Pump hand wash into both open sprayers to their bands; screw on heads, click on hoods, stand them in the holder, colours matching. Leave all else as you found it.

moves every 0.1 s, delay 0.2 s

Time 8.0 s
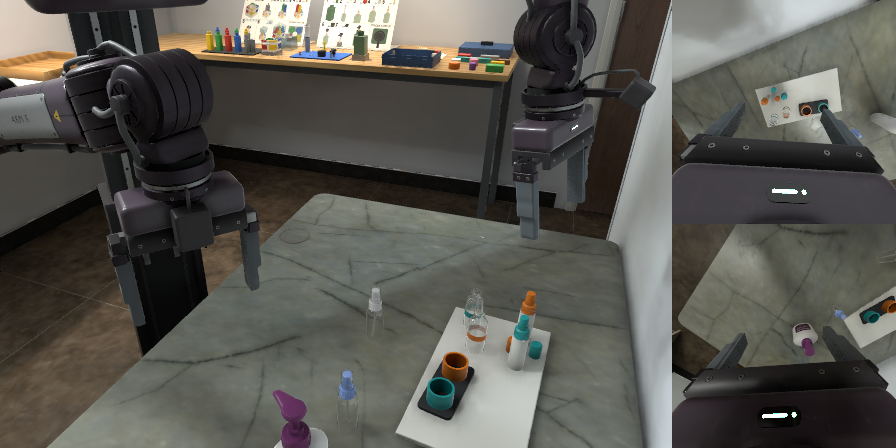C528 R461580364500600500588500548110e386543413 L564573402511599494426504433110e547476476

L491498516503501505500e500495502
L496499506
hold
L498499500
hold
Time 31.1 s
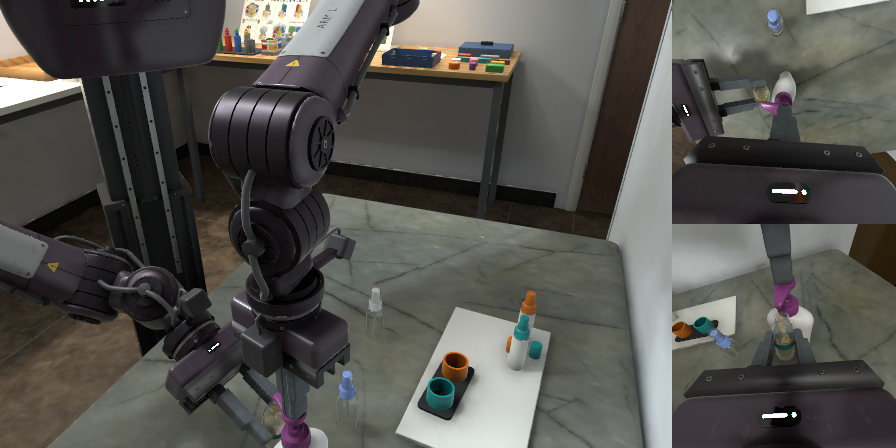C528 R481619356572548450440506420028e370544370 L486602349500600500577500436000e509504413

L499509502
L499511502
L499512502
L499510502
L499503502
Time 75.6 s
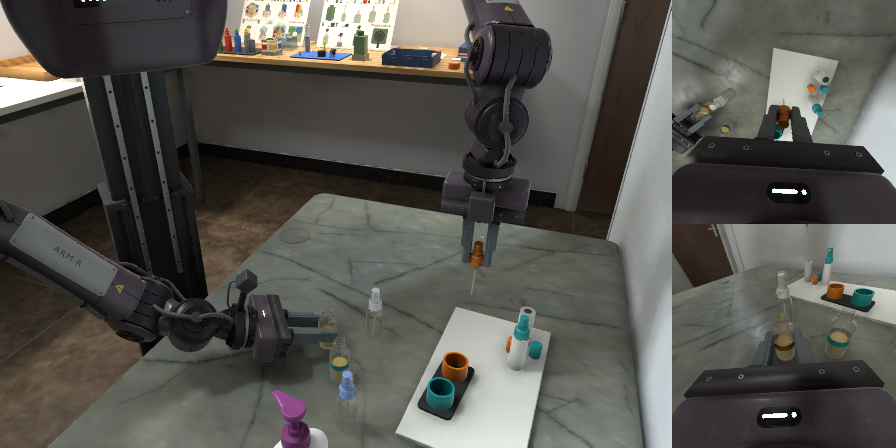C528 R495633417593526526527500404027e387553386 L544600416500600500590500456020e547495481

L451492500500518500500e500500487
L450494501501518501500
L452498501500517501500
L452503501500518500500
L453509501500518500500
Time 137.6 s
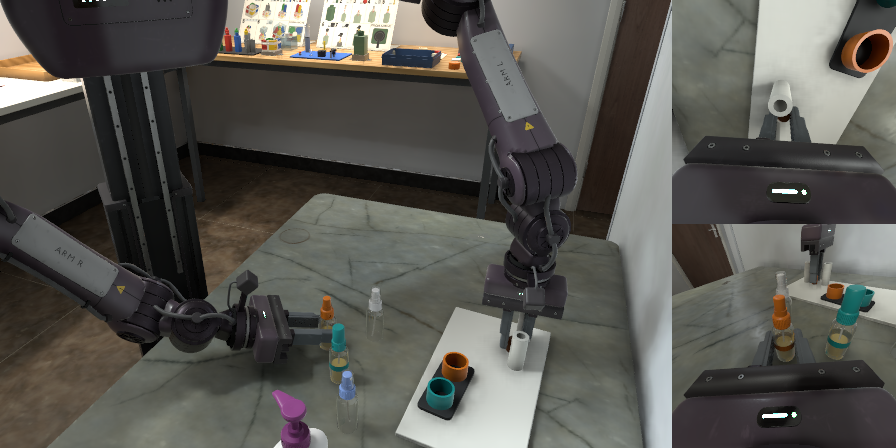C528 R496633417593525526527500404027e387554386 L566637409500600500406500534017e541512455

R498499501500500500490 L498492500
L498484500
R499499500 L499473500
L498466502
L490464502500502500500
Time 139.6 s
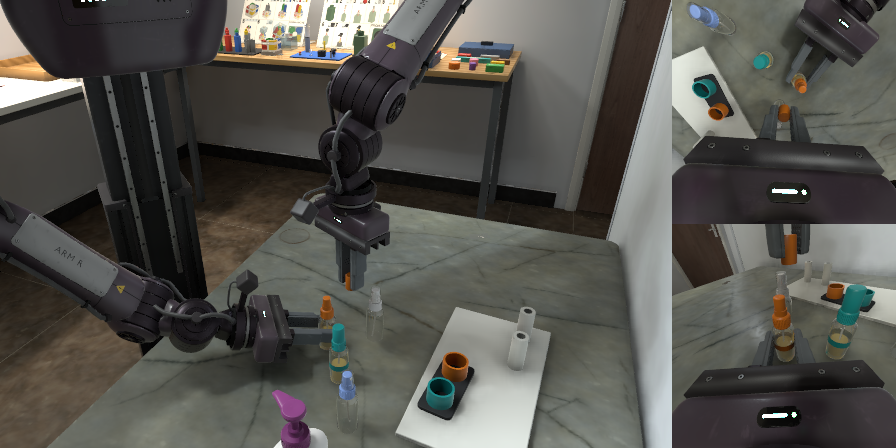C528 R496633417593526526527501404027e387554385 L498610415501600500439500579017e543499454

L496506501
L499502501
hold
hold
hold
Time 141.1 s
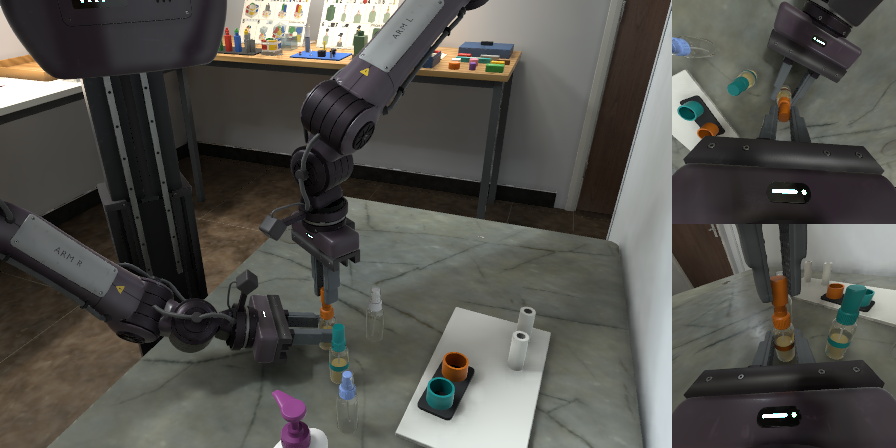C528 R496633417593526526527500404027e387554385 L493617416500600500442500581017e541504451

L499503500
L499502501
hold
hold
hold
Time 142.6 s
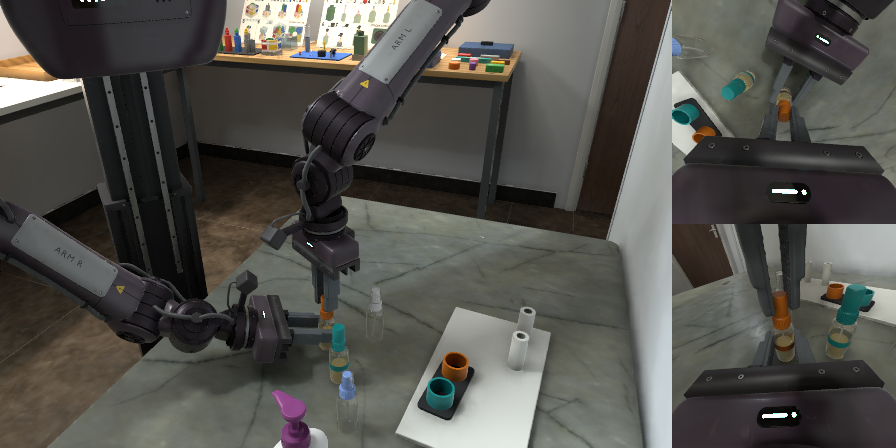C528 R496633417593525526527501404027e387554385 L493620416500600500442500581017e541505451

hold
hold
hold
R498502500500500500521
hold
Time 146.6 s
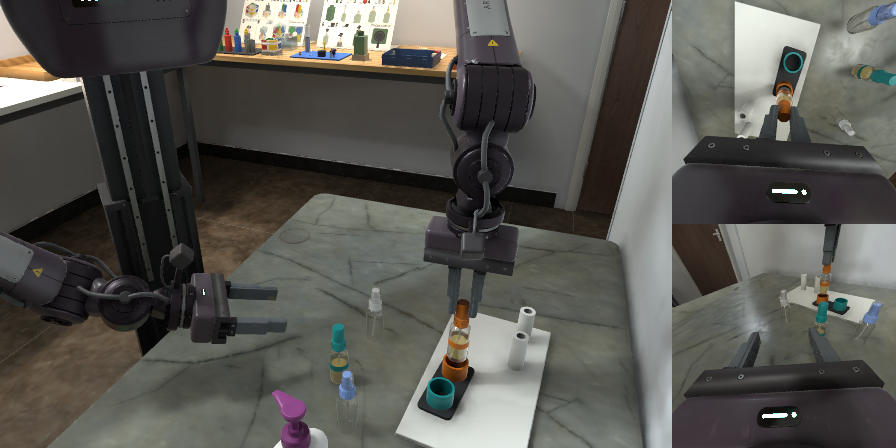C528 R476618411593525526527500404070e369543369 L540610396500600501406500534017e544498457

L498504501
L498504500
L499503500
hold
hold
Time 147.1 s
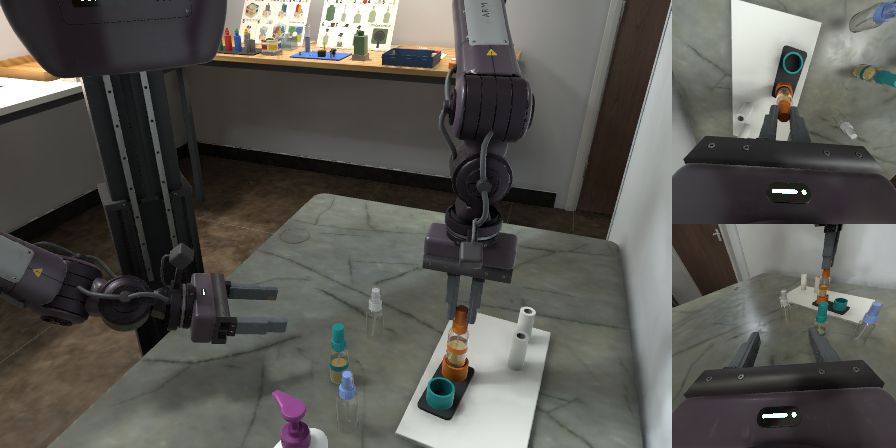C528 R476618411593525526527500404070e369542369 L540612396501600501406500534017e544499456

hold
L499501501
L499500501499501501500
L500500501499509501500
L500500501500518500500
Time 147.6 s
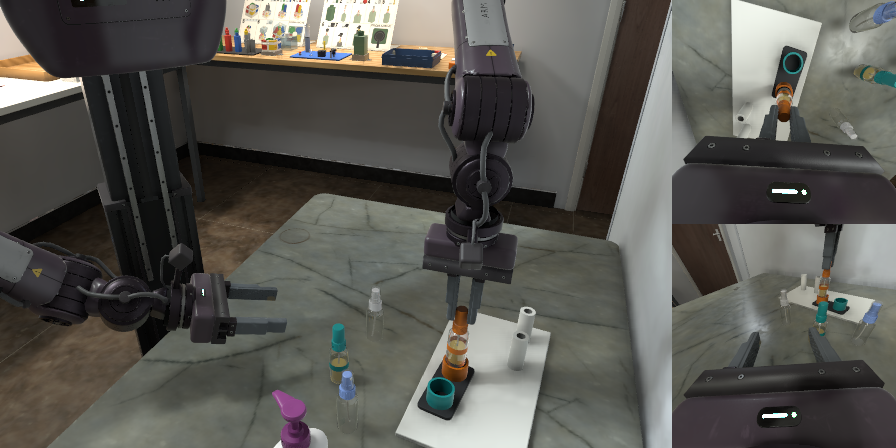C528 R476618411593525526527500404070e369543369 L540612396500600501406500535017e544499456

L499500501500522500500
L499500502500523500500
L498500502500523500500e499494496
L498500502499523500500
L498500501500523500500
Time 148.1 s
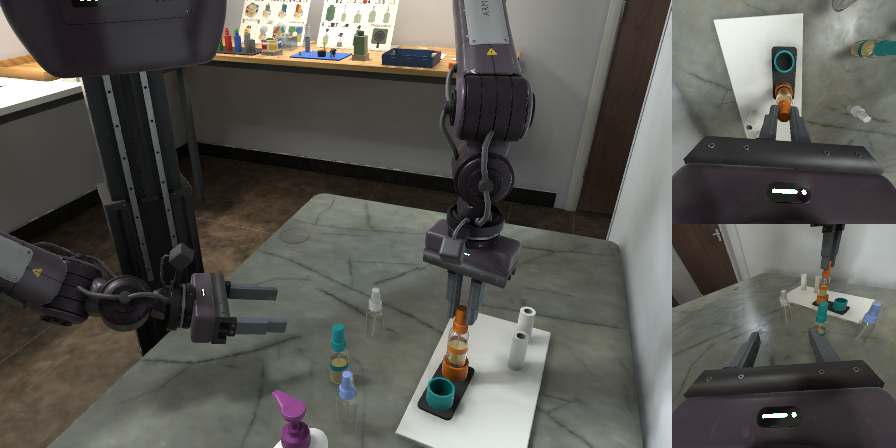C528 R476618411593525526527500404070e369543369 L540612396500600501421499561017e544497456

L498500501500520500500
L498500500500504500500
L498500499500487500500
L499500499500479500500
L500500499500477500500
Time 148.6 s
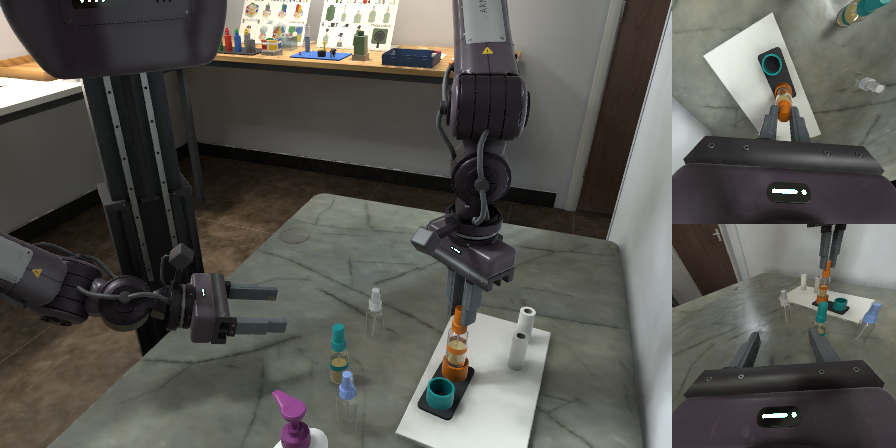C528 R476618411593525526527500404070e369543369 L540612396500600500441500581017e544496455

L501499500500476500500
L501498501500477500500
L500499503500477499500
L499499502500479499500
L498500501500488500500
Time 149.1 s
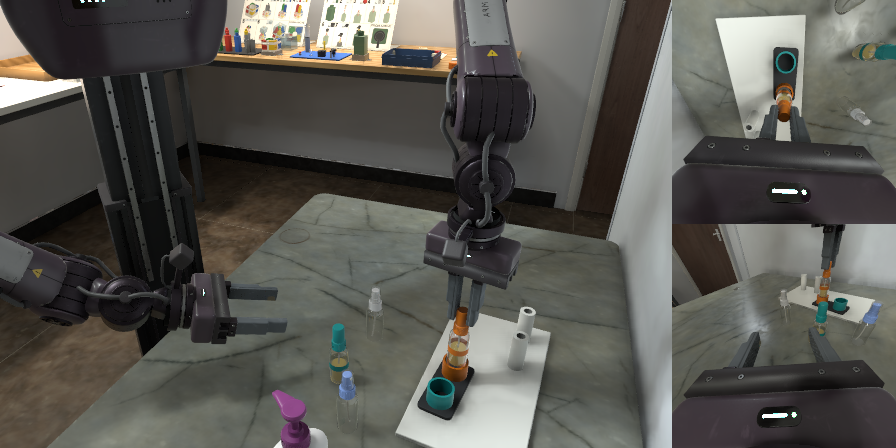C528 R476618411593525526527500404070e369543369 L541612396500600500412499548017e544498456

L497500501500496500500
L497501500
L498502500
hold
hold
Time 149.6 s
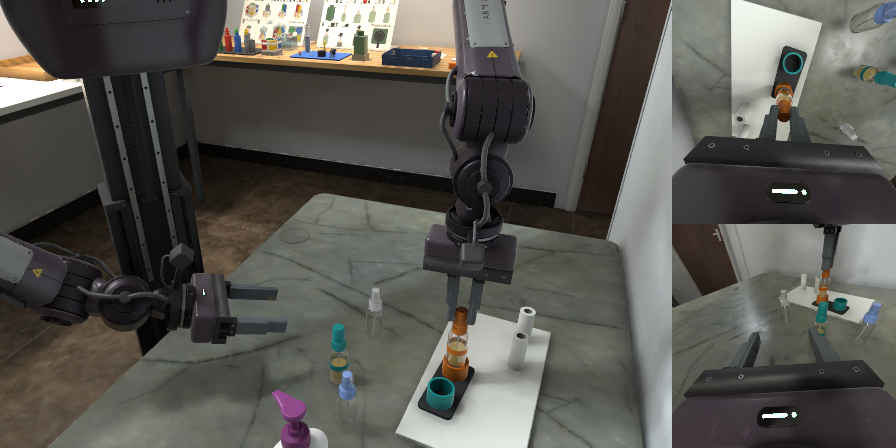C528 R476618411593525526527500404070e369543369 L540613396500600500406500534017e544500457

hold
L499503501
L499508501
L498509501
L499506501
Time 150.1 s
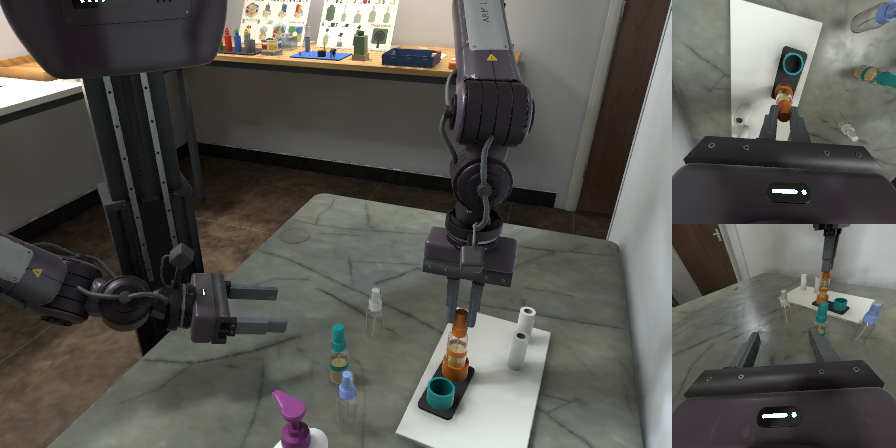C528 R476618411593525526527500404070e369543369 L540614396500600500406500534017e544500456

L499503501
hold
hold
L498500500500500500514
hold
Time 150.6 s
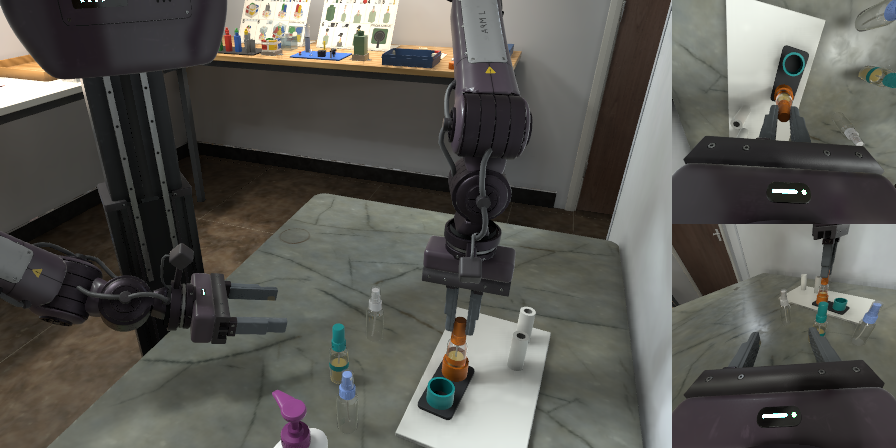C528 R476618411593525526527500404070e369543369 L540617396500600500406500534017e543502455

hold
hold
L499499501
hold
L499495501e500495498
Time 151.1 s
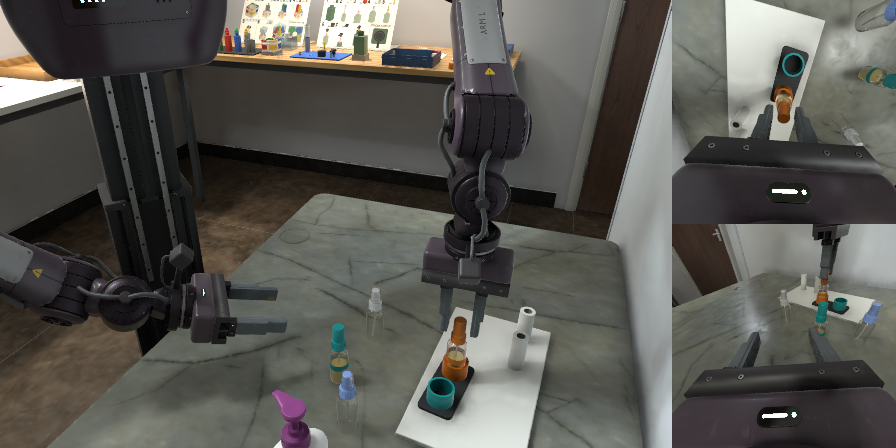C528 R476618411593525526527500404070e369543369 L540617396500600500406500534031e543502455

L499488500
L494483500500498500500
L483480502500495500500
L469483502500492500500
L456492502500488499500
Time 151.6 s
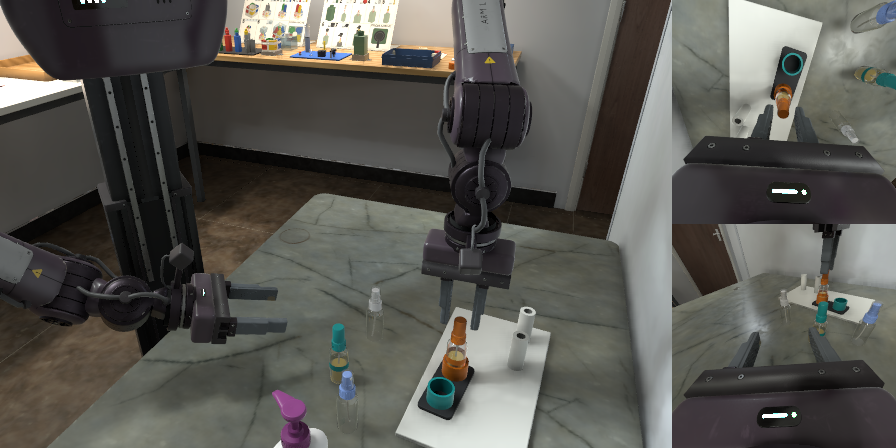C528 R476618411593526526527500404070e369543369 L538612396500600500405500532031e544498457

L448499502501485499500
L445501502500484500500
L447503502500485500500
L451507503500486500500
L461507502500488500500
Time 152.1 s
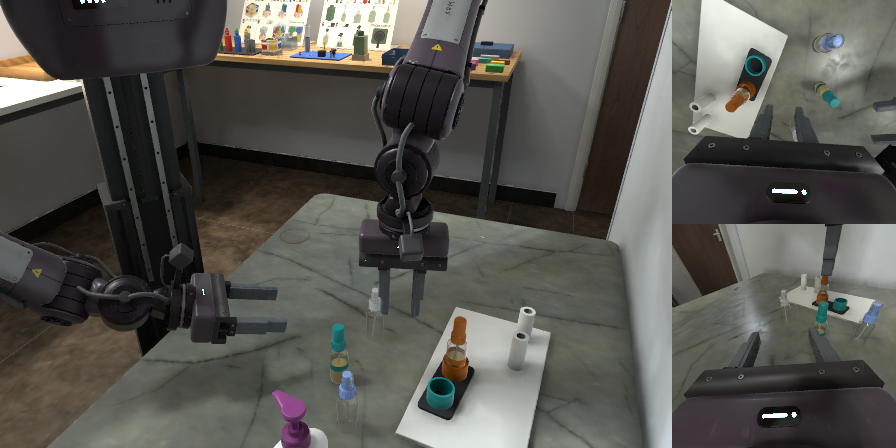C528 R476618411593525526527500404070e369543369 L513609397500600500400500507031e542502452

L474505502500492500500
L486503501500496500500
L494501501
hold
hold
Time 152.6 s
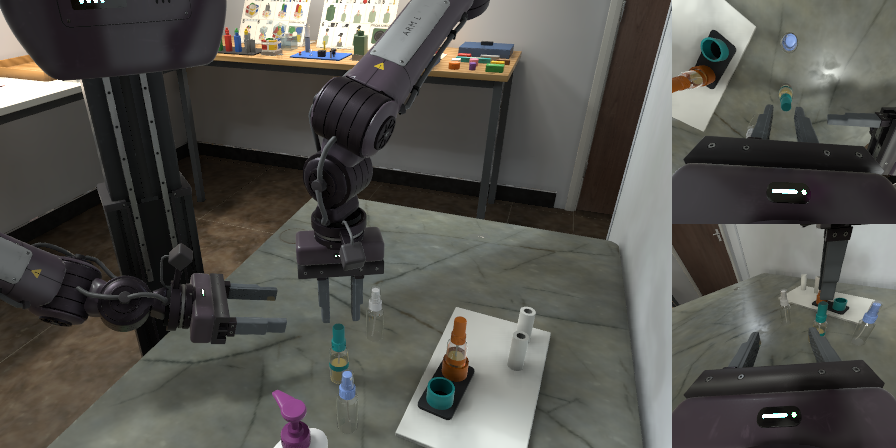C528 R476618411593525526527500404070e369543369 L498612398500600501400500491031e539507447

hold
hold
L499503501e499499498
L499507501e499501498
L499512500499500500500e498505498
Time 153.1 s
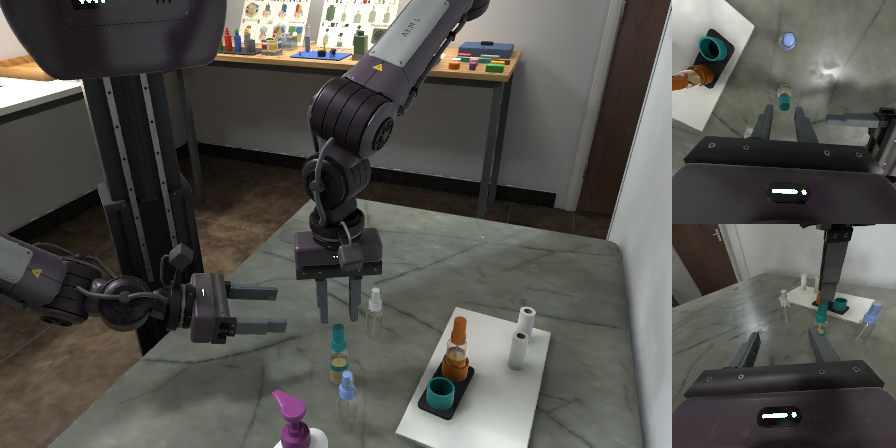C528 R476618411593525526527500404070e369543369 L498613398500600500400500491031e539507447

L500515501e497507498
L499513501
L499509501
hold
hold
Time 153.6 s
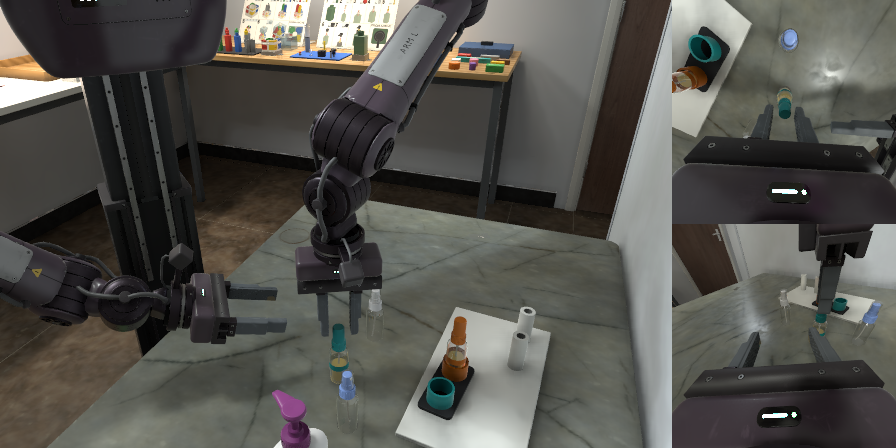C528 R476618411593525526527500404070e369543369 L498619398500600500400500491031e538510446

L499499501500500501480
hold
hold
hold
hold
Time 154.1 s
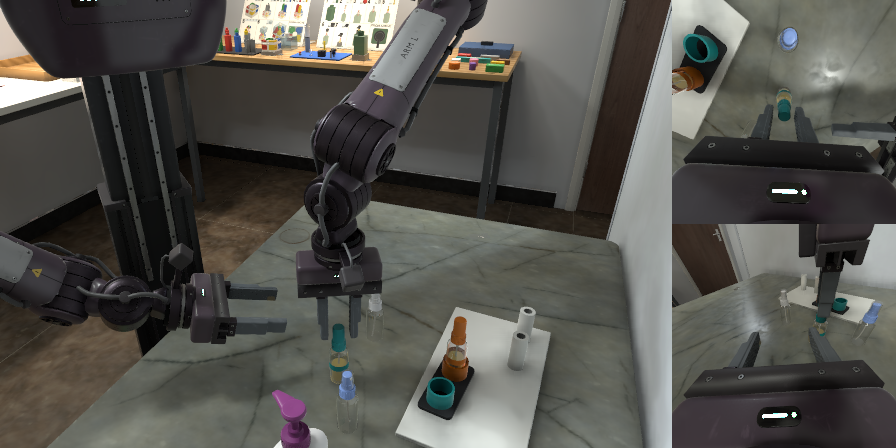C528 R476618411593525526527500404070e369543369 L498620398499600500400499491028e538510446

hold
hold
L499500500500499499490
hold
L500500501500500500500
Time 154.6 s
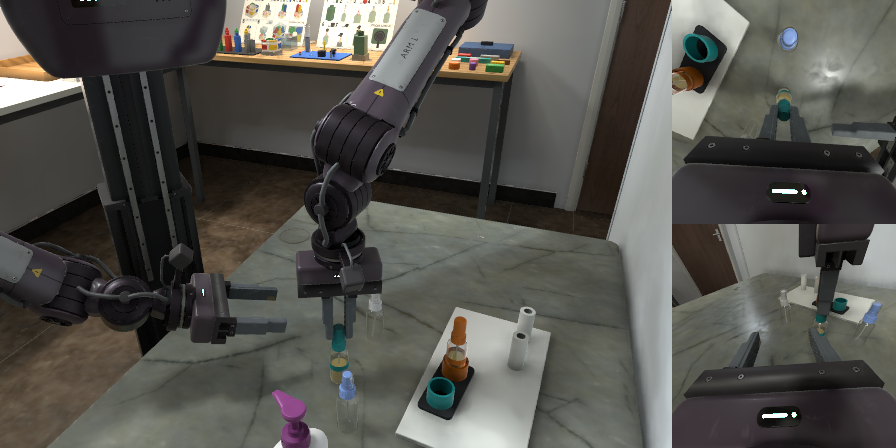C528 R476618411593525526527500404070e369543369 L498620398499600500400499491017e538510446

hold
hold
hold
hold
L499493501
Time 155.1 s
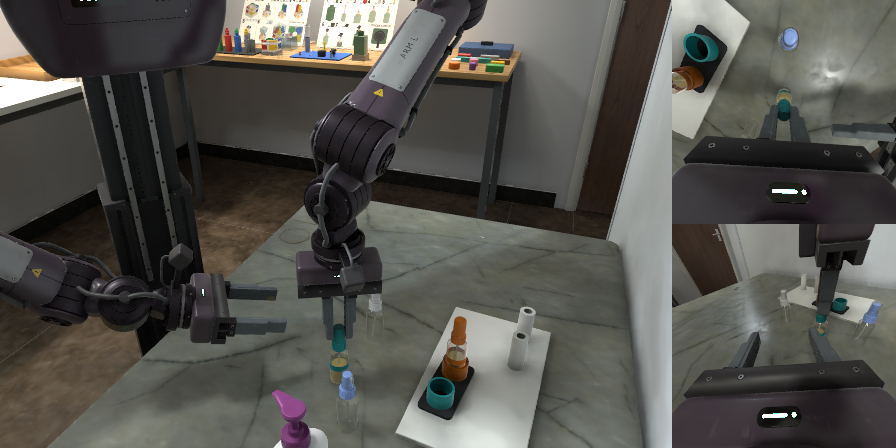C528 R476618411593525526527500404070e369543369 L498620398499600500400499491017e538510446

L501486500
L509480496500497500500
L520478492500492500500
L533481487500488500500
L543485482500485500500
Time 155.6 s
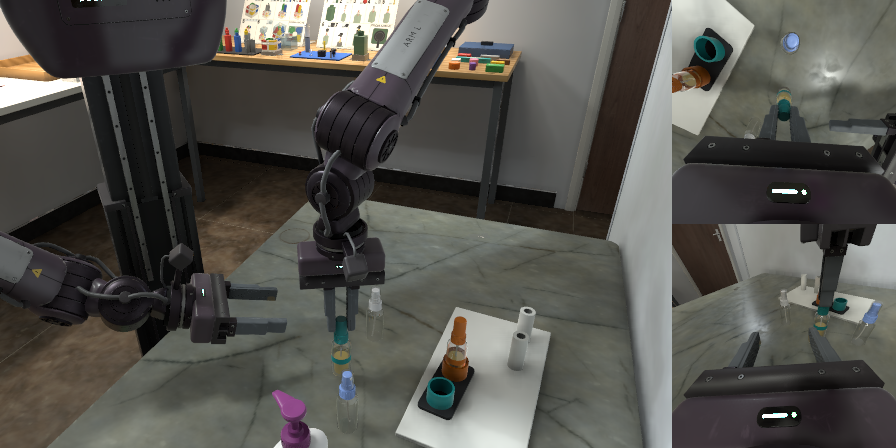C528 R476618411593525526527500404070e369543369 L501614397500600500401500487016e540506448

L547487480500483500500
L547488481500482499500
L541491483500484499500
L533495486500487500500
L520502492500493500500
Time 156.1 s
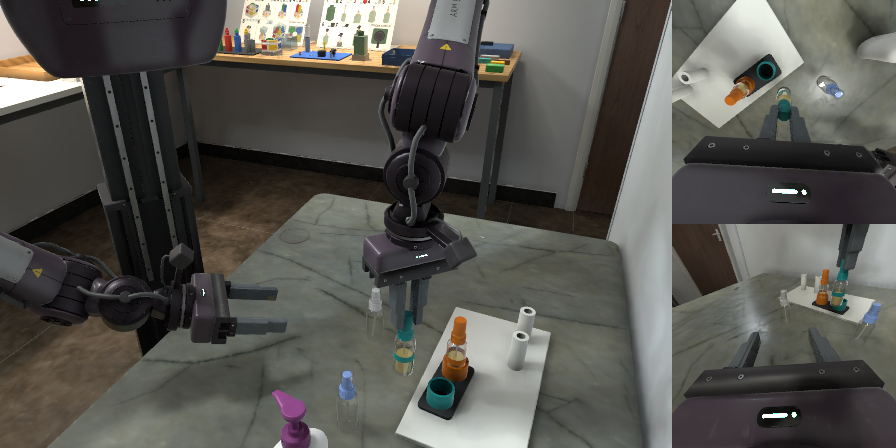C528 R476618411593525526527500404070e369543369 L525606387500600500409500458016e541502450

L508508497499498499500
L501506500
hold
hold
L499500501
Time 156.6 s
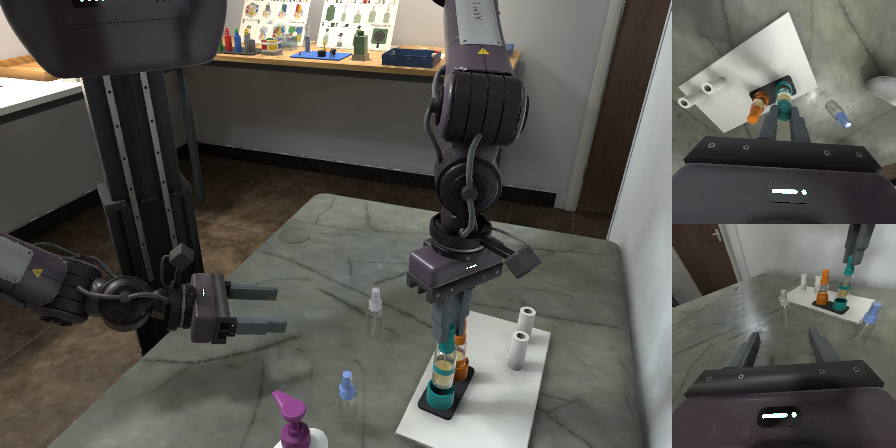C528 R476618411593525526527500404070e369543369 L533608383500600499413500450016e541503449

hold
hold
hold
L498500500501500500500
L498502500
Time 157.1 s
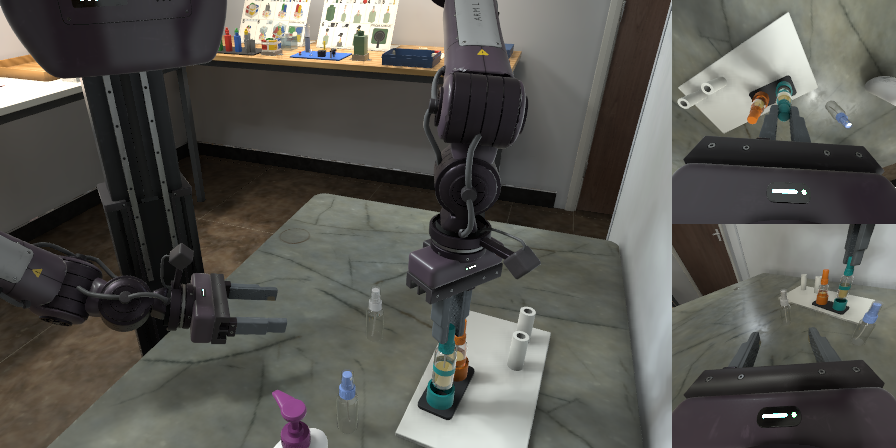C528 R476618411593525526527500404070e369543369 L533609383500600499413500450016e540503449

L498503500
L499504501
L499504501
L499504501
L499503501
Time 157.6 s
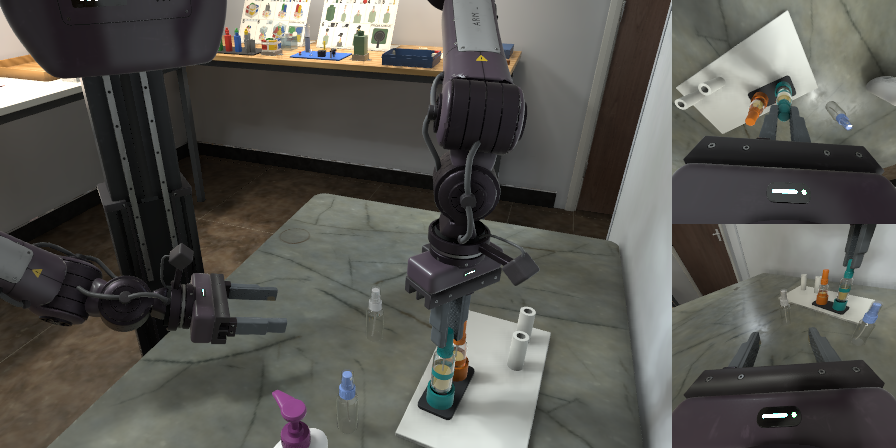C528 R476618411593525526527500404070e369543369 L533611383500600500413500450016e540505447

L499503501
hold
hold
hold
L499501501
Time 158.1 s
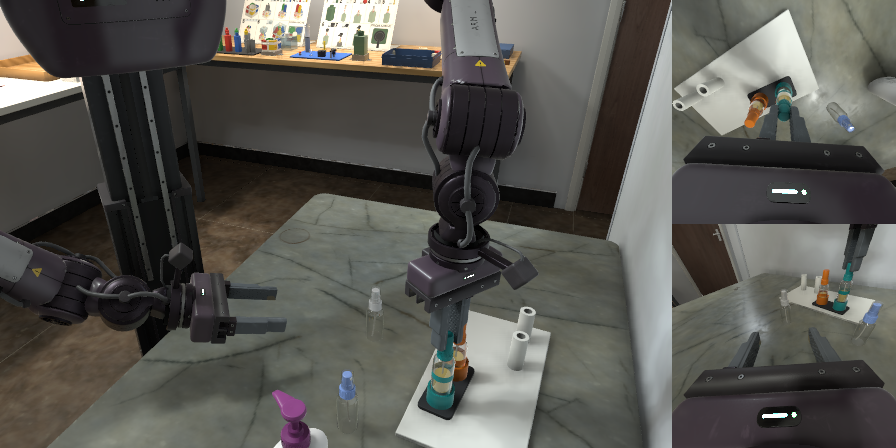C528 R476618411593525526527500404070e369543369 L533611383500600500413500450016e539505447

L499500501500501500500
L499500501500509500500
L500500501500518500500e499494494
L499500502500523500500
L499498502500523500500
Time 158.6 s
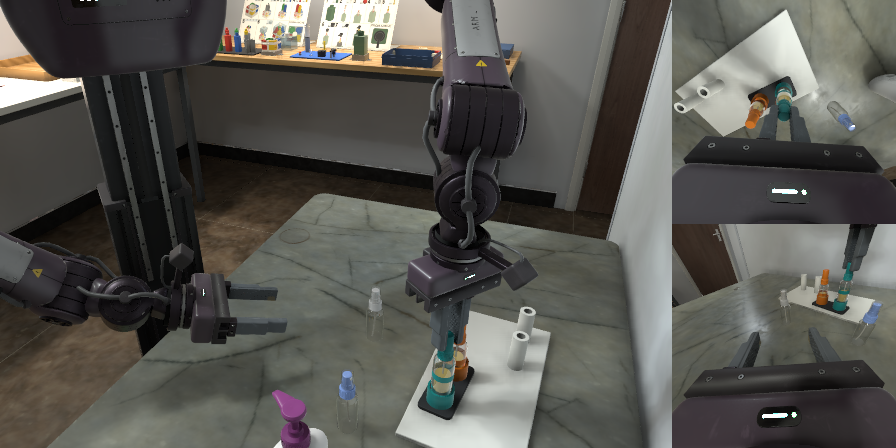C528 R476618411593525526527500404070e369543369 L533611383500600501409500458016e540504446

L498498502500522500500
L497499502500522500500
L497499500500523500500
L497499500500520500500
L498499499500503500500
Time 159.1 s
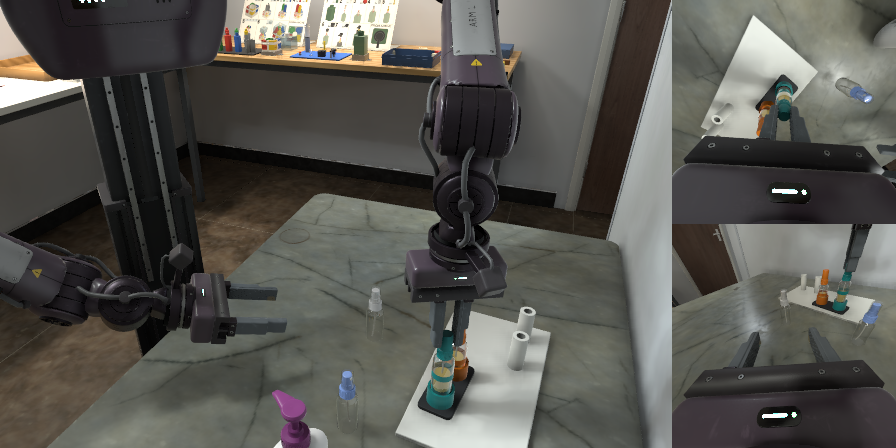C528 R476618411593525526527500404070e369543369 L532611384500600501400500501016e539501445

L499499499500485500500
L500499499500478500500
L500499500499477500500
L501498500499477500500
L501499501500478500500
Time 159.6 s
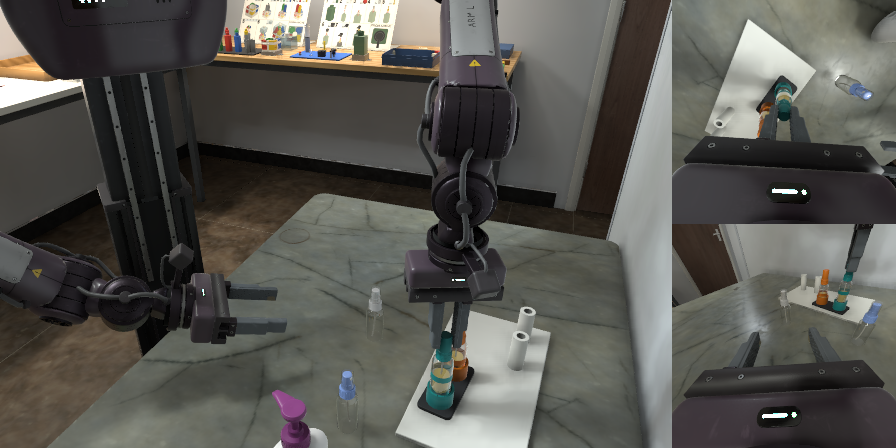C528 R476618411593525526527500404070e369543369 L532612383500600501401500489016e539503446

L500499502500478500500
L499499502500479499500
L498500501500487499500
L498501501
L498501501
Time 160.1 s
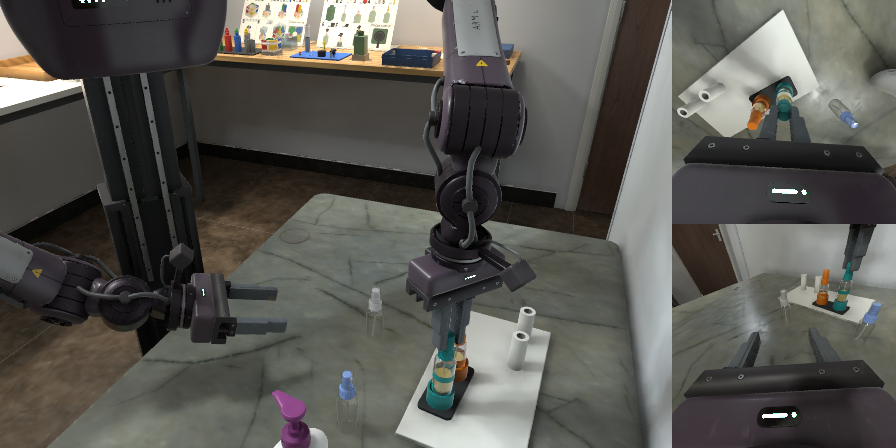C528 R476618411593525526527500404070e369543369 L533611383500600500413500451016e540505447

L499502501
hold
hold
L498499500
hold
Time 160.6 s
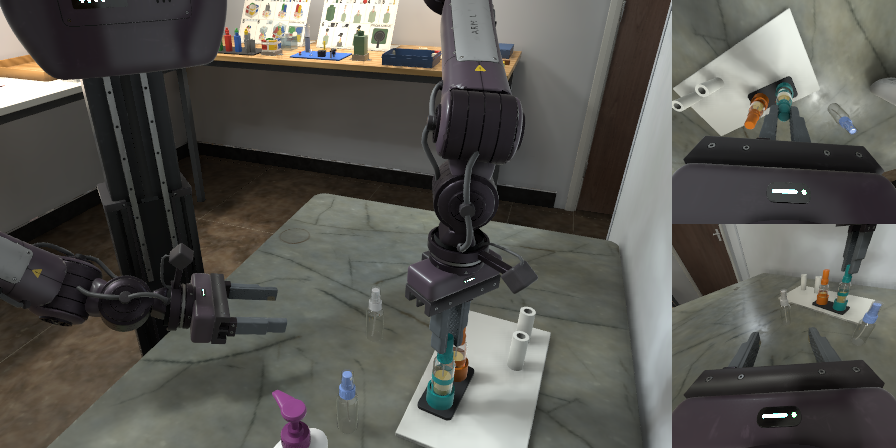C528 R476618411593525526527500404070e369543369 L533613383500600500414500450016e539505447

hold
L499504501
L499508501
L499508501
L499506501
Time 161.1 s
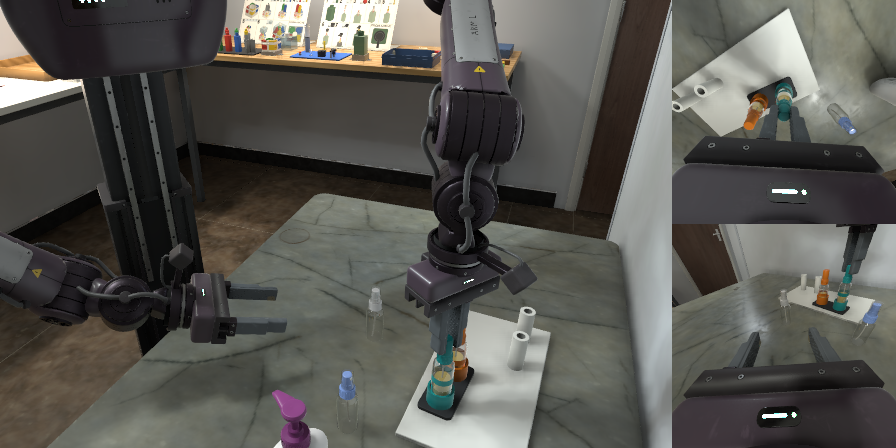C528 R476618411593525526527500404070e369543369 L533614383500600501414500450016e539507446

L499503501
hold
hold
L499500501500500500514
hold
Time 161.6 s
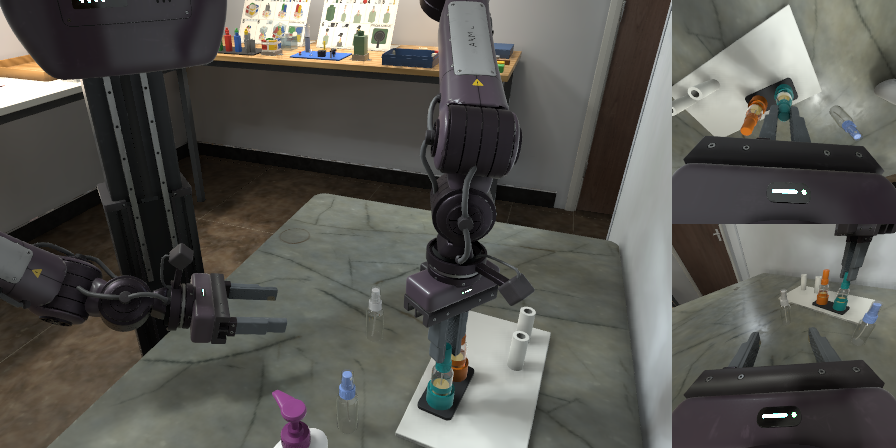C528 R476618411593525526527500404070e369543369 L533616383500600500414500450016e538507446

hold
hold
hold
hold
L499496501
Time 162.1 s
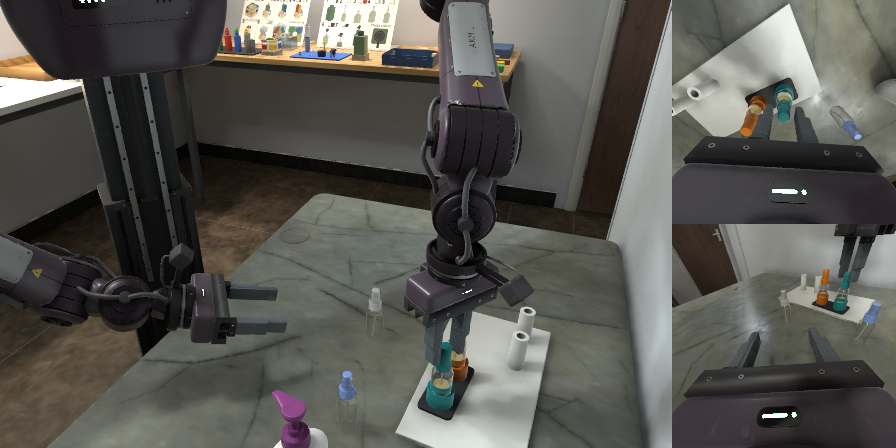C528 R476618411593525526527500404070e369543369 L533617383500600501414500450030e538508446

L499492501
L499484500
L499476500
L496469503500500500540e505484504
L492465507e506482506
